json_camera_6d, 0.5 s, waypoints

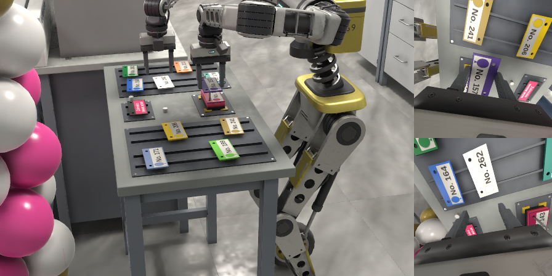R -157 -224 1936, 2 89 45, 99 -8 12, 67. L 11 -162 1756, 2 89 45, -98 10 -15, 55. Base. Camera 765, -1 -89 -46
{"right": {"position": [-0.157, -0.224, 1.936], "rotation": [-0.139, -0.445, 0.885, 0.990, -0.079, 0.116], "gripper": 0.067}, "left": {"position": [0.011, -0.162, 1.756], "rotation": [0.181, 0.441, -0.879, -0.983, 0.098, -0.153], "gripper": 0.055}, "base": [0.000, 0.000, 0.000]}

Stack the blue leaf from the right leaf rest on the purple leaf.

{"right": {"position": [-0.242, -0.220, 1.990], "rotation": [-0.116, -0.448, 0.886, 0.993, -0.067, 0.096], "gripper": 0.067}, "left": {"position": [0.024, -0.190, 1.807], "rotation": [0.188, 0.448, -0.874, -0.982, 0.101, -0.160], "gripper": 0.049}, "base": [0.000, 0.000, 0.000]}
